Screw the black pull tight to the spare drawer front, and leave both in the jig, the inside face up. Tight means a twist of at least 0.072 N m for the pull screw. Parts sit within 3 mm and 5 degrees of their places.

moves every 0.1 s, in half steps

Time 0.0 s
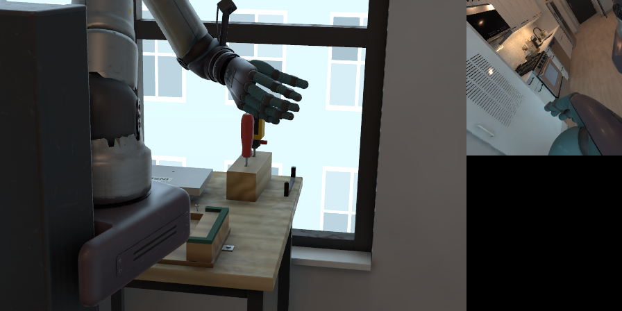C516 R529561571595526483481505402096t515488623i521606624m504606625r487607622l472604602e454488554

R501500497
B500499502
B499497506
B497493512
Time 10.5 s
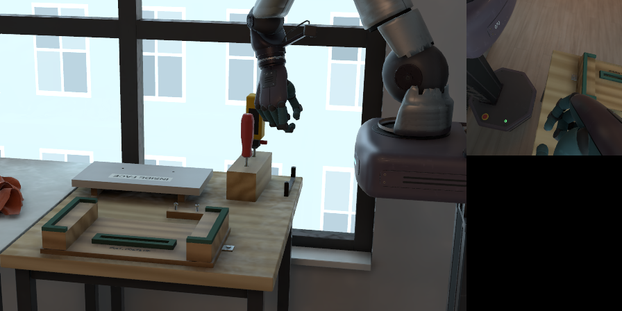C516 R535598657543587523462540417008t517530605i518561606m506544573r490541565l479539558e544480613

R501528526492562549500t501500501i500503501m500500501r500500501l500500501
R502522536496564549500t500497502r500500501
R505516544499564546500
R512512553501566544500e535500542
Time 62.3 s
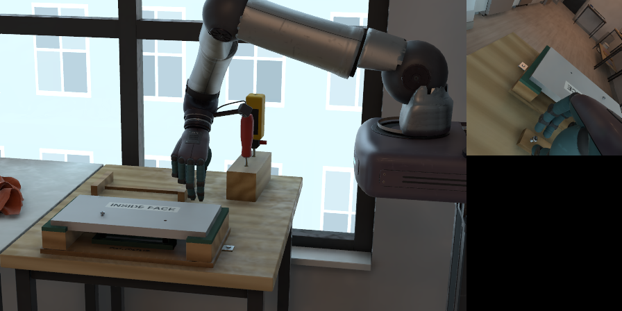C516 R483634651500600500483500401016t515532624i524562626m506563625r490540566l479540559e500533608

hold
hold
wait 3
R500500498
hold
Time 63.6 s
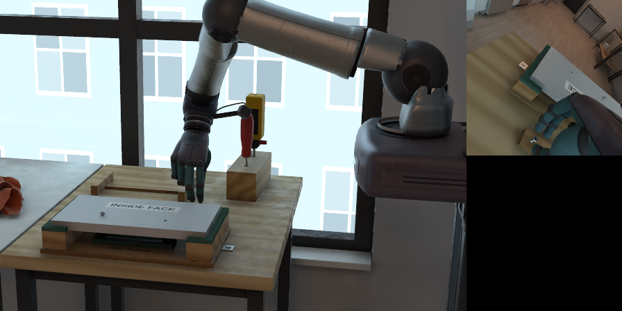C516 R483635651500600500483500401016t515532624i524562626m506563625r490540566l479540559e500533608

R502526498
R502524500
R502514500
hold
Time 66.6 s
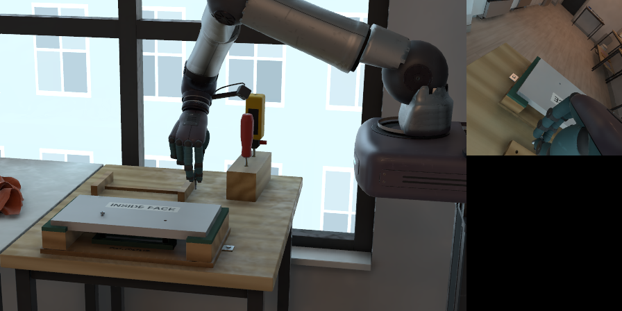C516 R482621646500600499483499401000t515540623i523553625m506556625r490542558l478541552e502525604

R474474400500498500500
R471490387
R468496381
R468500381
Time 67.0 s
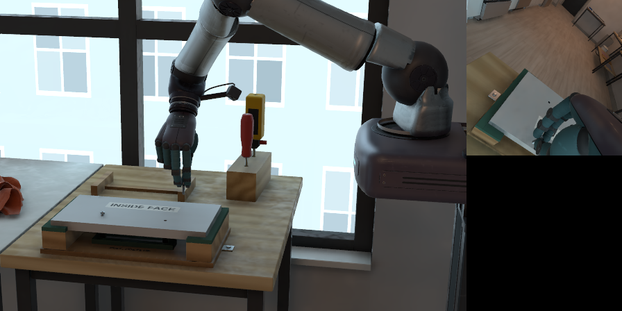C516 R476619627500600500484500401000t515540623i523553625m506556625r490542558l478541552e504520589

R468500381
R471500387
R476500402
R481502424
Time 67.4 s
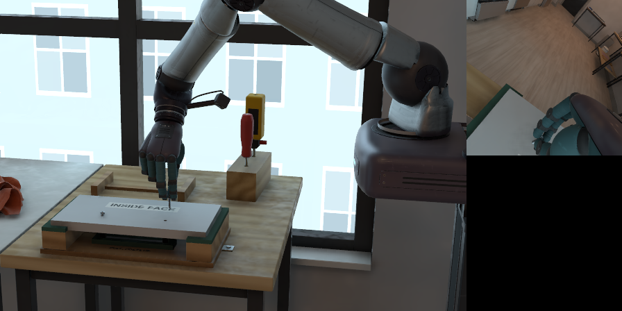C516 R471620608500600500484500401000t515540623i523553625m506556625r490542558l478541552e507516577

R488510453
R495518478
R501516494
R502510500
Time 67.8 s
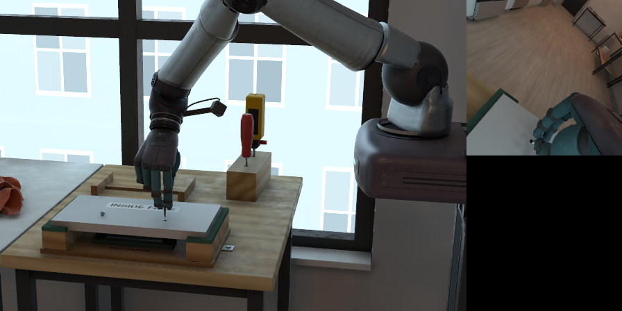C516 R470622603500600500484500401000t515540623i523553625m506556625r490542558l478541552e508517574

hold
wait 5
R502498504
hold
hold
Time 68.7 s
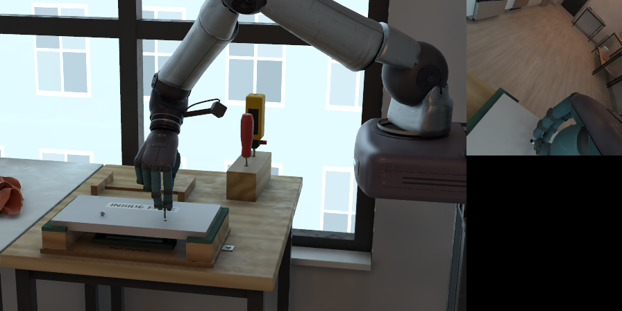C516 R470623604500600500484500401000t515540623i523553625m506556625r490542558l478541552e508517574

hold
R502500498
R504500496
R504502496
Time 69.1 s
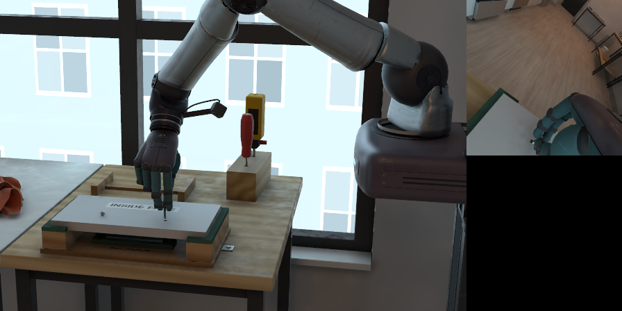C516 R470623603500600500484500401000t515540623i523553625m506556625r490542558l478541552e508517574

hold
R502502500t501504499i500498499m500496498r500501499
hold
hold
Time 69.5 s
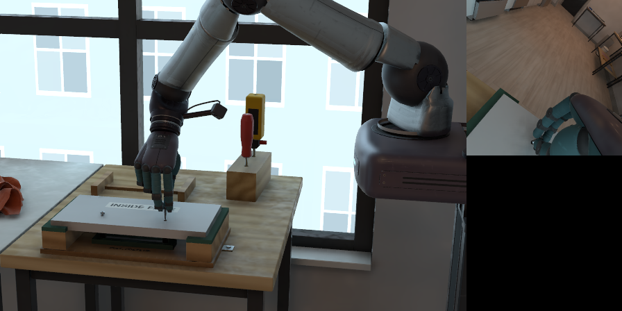C516 R470623603500600500484500401000t516539624i524553625m506555624r490542557l478541552e508517573

R502498502
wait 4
R502500502
R502502502
R502504502
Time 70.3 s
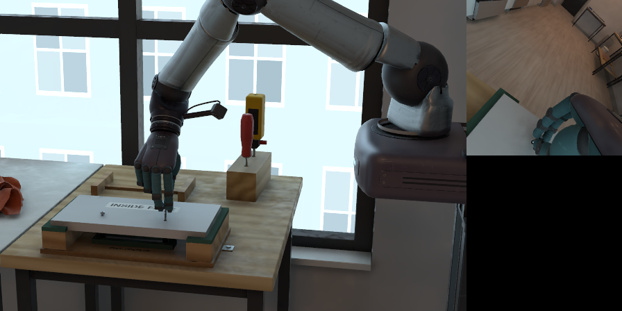C516 R470623603500600500484500401000t516539624i524553625m506555624r490542557l478541552e508517573

Re497510494
R502504502
hold
R502502502
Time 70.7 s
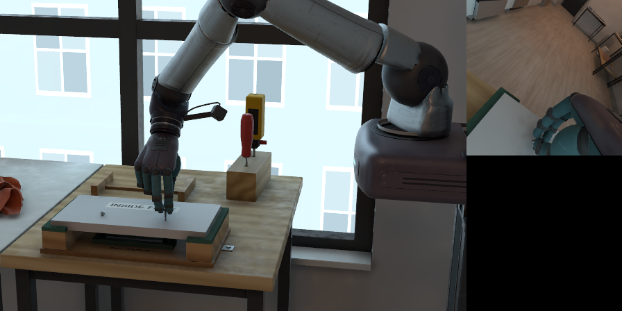C516 R470624603500600500484500401000t516539624i524553625m506555624r490542557l478541552e507519573

Rm500498499
hold
hold
R502502502
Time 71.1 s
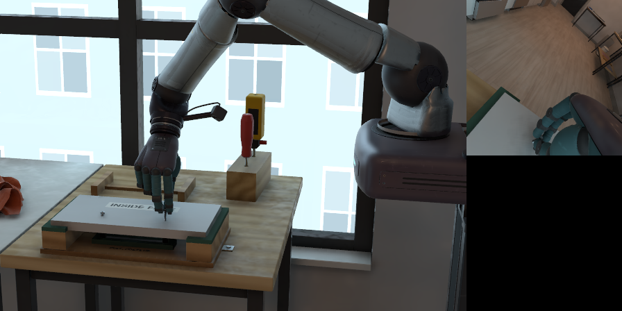C516 R470624603500600500484500401000t516539624i524553625m506555624r490542557l478541552e507519573

R500504502500500498500
R500506502
R500506502500500496500
R502506502
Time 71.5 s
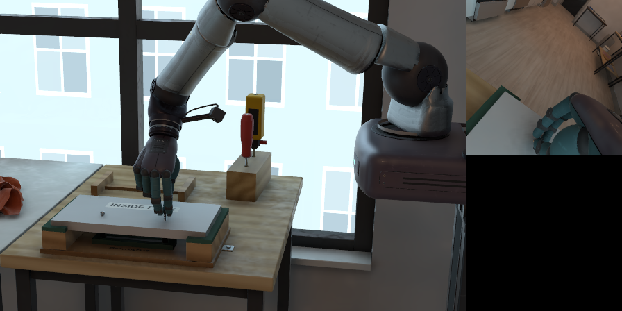C516 R470625603502600500484500401000t516540624i524553625m506555624r490542557l478541552e507520573

R502504502
hold
hold
R502500502
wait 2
Rt500502500i500499500m500499500
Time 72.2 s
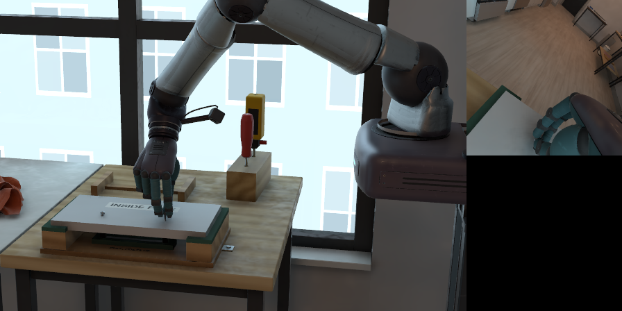C516 R470626603502600500484500401000t516540624i524553625m506555624r490542557l478541552e506520573

Rt500499500i500499500m500499500
Rt500498500i500502500m500502500
Rt500496500i500504500m500504500
Rt500496500i500505500m500505500
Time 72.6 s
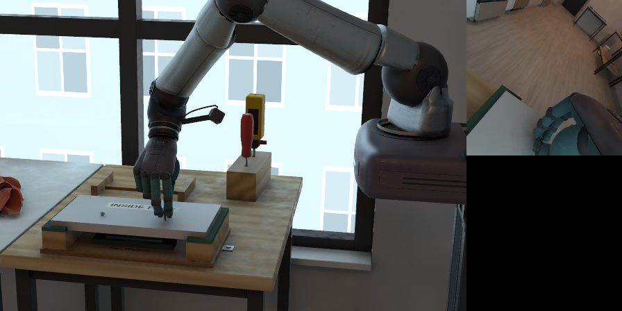C516 R470626603502600500484500401004t516537624i524555625m507557624r490542557l478541552e506520573

Ri500504500
Rt500498500i500505500r500498503l500500502
Rt500498500m500501500r500497504l500500503
Rl500500503
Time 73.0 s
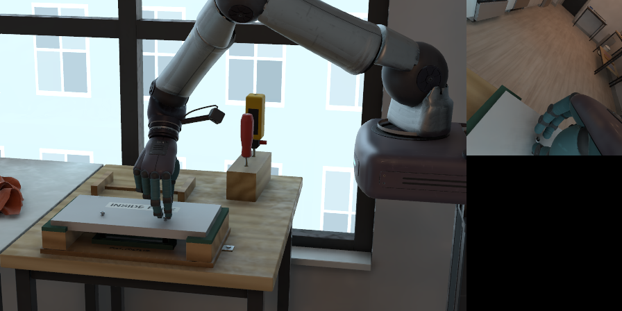C516 R470626603502600500484500401012t516533624i524561625m507561625r490540560l478541554e506520573

Rr500500505l501498505
R502492500t500499500i500501500m500501500l501498503
R502482500r500501503l501499503
R502474502r500500502
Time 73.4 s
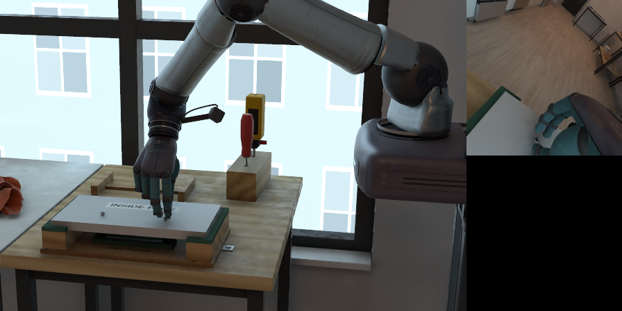C516 R470625603502600500484500401015t516532624i524562625m507562625r490540565l479539558e507520573

R502472502m500500501l500500501
R502476502
hold
hold
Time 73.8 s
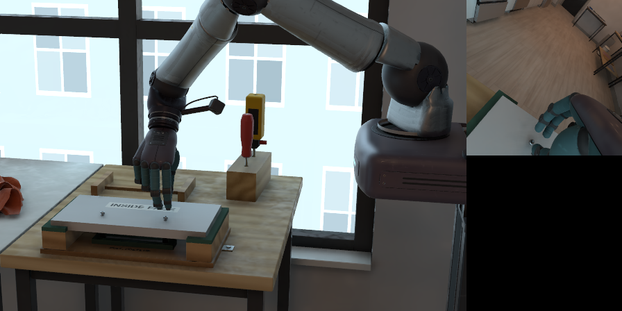C516 R470621603502600500484500401015t516532624i524562625m507562626r490540566l478539559e508517573

hold
hold
R504468502501502506500t499487501i500512501m500513500
R507438509502504514500t499475501i500524501m500524500
R518418532502518518500t500477500i500522500m500522500
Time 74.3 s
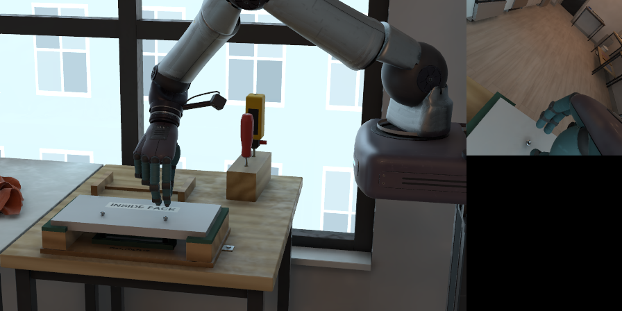C516 R470617603499600500483500401039t515521625i524574626m507574626r490540566l478539559e510514572

R531420561502534520500
R542428588500550520500
R546434603500558520500e532444535
R551440609498560520500e530450537
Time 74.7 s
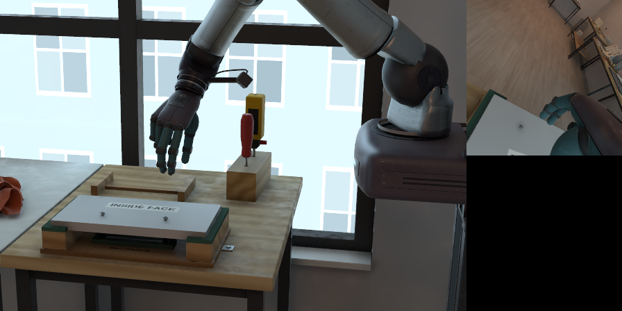C516 R475604616487599503459497409065t515507624i524587625m507586626r490540566l478539559e517502576

R549440609500562520500e530456537
R551442609500562520500e533456538
R551440609500562518500e532460535
R551442609500560518500
